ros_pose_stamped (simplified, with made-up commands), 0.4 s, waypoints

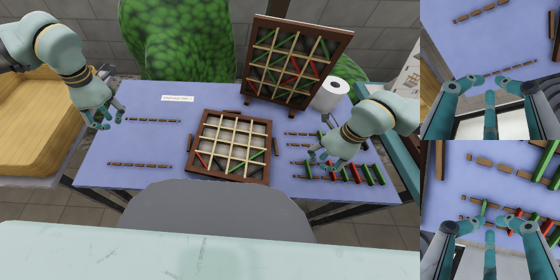R 382 -340 65, 0 2 -100, -24 -97 -2, 21, tips 0 -18 147, 16 10 146, -16 9 146. L 414 327 176, 0 0 -100, 21 -98 0, 21, tips 0 18 147, 17 -9 147, -16 -9 147. Base. Camera 94 5 599, 54 4 -84, 7 -100 0
right_pose: {position: {x: 0.3821, y: -0.3395, z: 0.0646}, orientation: {x: -0.993, y: 0.120, z: -0.001, w: 0.009}}
right_gripper: {position: 0.0210}
right_thumb: {thumb_x: 0.0000, thumb_y: -0.0183, thumb_z: 0.1467}
right_index: {index_x: 0.0162, index_y: 0.0095, index_z: 0.1463}
right_middle: {middle_x: -0.0159, middle_y: 0.0092, middle_z: 0.1463}
left_pose: {position: {x: 0.4138, y: 0.3270, z: 0.1760}, orientation: {x: 0.994, y: 0.105, z: -0.002, w: 0.002}}
left_gripper: {position: 0.0209}
left_thumb: {thumb_x: 0.0000, thumb_y: 0.0181, thumb_z: 0.1470}
left_index: {index_x: 0.0167, index_y: -0.0092, index_z: 0.1472}
left_middle: {middle_x: -0.0158, middle_y: -0.0091, middle_z: 0.1465}
base: {forward: 0.0000, left: 0.0000, turn_left: 0.000}

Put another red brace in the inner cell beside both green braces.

right_pose: {position: {x: 0.3699, y: -0.4051, z: 0.0474}, orientation: {x: -1.000, y: 0.004, z: 0.001, w: 0.003}}
right_gripper: {position: 0.0212}
right_index: {index_x: 0.0163, index_y: 0.0097, index_z: 0.1463}
right_middle: {middle_x: -0.0164, middle_y: 0.0088, middle_z: 0.1463}
left_pose: {position: {x: 0.4140, y: 0.3265, z: 0.1759}, orientation: {x: 0.994, y: 0.105, z: -0.002, w: 0.001}}
left_gripper: {position: 0.0205}
left_index: {index_x: 0.0163, index_y: -0.0091, index_z: 0.1470}
left_middle: {middle_x: -0.0161, middle_y: -0.0091, middle_z: 0.1466}
